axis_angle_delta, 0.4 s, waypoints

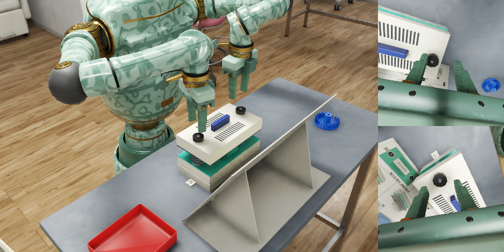R 480 -175 1000, 0 1 -100, -94 33 0, 48. L 461 24 1002, 0 0 -100, -4 100 0, 48. Base. Camera 1017 -724 1536, -59 57 -58, 71 70 -3

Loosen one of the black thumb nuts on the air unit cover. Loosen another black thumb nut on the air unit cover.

right position: 0.0 0.0 -0.2; rotation: -0.31 0.73 0.61 0.6
left position: 2.3 -1.7 -0.2; rotation: -0.60 -0.35 0.72 0.9
base: 0.0 0.0 0.0
